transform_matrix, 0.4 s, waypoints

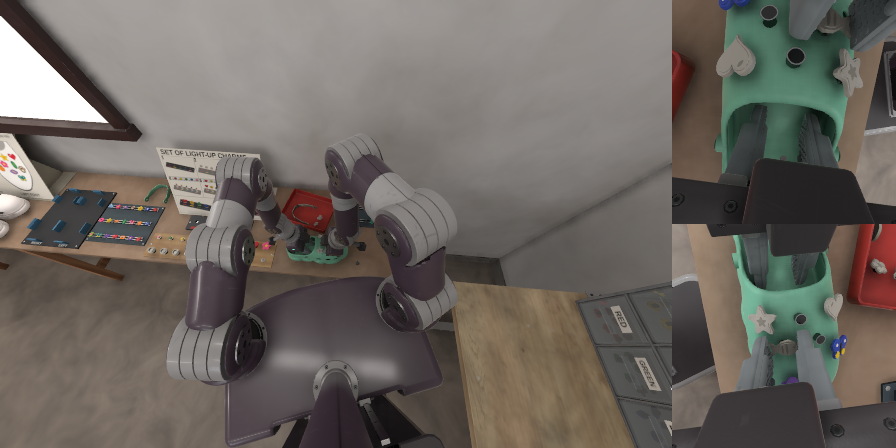R 342 -60 105, 25 25 -94, 95 -25 19, 24. L 376 7 50, -13 -40 -91, -95 30 0, 30. Base. Head -13 61. Camera 6 -15 897, 47 -11 -87, -23 -97 0
right matrix: 0.187 0.950 0.251 0.342 0.937 -0.249 0.246 -0.060 0.296 0.189 -0.936 0.105; gripper: 0.024
left matrix: -0.277 -0.952 -0.126 0.376 -0.862 0.305 -0.404 0.007 0.424 -0.003 -0.906 0.050; gripper: 0.030
base: 0.000 0.000 0.000
head: -0.228 1.063

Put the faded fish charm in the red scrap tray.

right matrix: 0.187 0.949 0.252 0.344 0.937 -0.250 0.245 -0.063 0.296 0.190 -0.936 0.124; gripper: 0.000
left matrix: -0.268 -0.955 -0.128 0.375 -0.865 0.297 -0.405 0.007 0.424 0.002 -0.905 0.047
base: 0.000 0.000 0.001
